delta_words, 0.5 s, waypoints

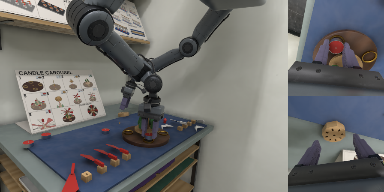R -101 289 1100, -26 96 -8, -12 -12 -99, 82. L 43 296 719, 0 100 0, -92 0 40, 35. Base. Camera 1203, 1 19 98, 100 -7 0

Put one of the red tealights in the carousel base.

R right 0 L left 1 down 4 away 2 tipaway 0 close 9 B500500500
